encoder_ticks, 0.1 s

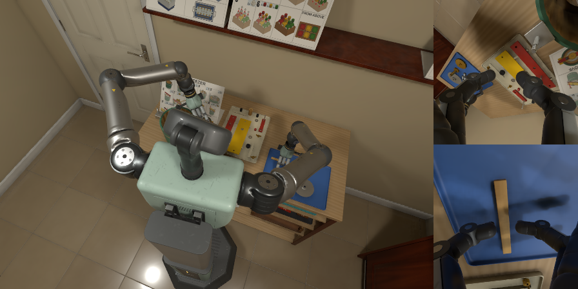R joints 71 42 -104 61 -64 2 -64, 548 -394 22, -8 1 -100, -99 10 8, 22, tips 0 -20 129, 23 99 133, 0 19 131, -23 103 129. L joints 104 38 -107 97 -66 27 8, 530 119 304, -13 -35 -93, 80 52 -31, 26, tips 0 23 145, 23 -102 129, 0 -21 146, -23 -103 129. Torso joints 920. Base. Camera -242 -132 1327, 52 10 -85, 24 -97 3
2852,2530,868,2739,1325,2073,1315,22,0,-20,129,23,99,133,0,19,131,-23,103,129,3228,2481,836,3151,1297,2350,2135,26,0,23,145,23,-102,129,0,-21,146,-23,-103,129,920,0,0,2048

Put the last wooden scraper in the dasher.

2845,2524,867,2726,1333,2075,1311,22,0,-20,129,23,103,129,0,19,131,-23,103,128,3228,2481,836,3152,1297,2350,2135,27,0,23,145,23,-103,129,0,-21,146,-23,-103,129,920,0,0,2048
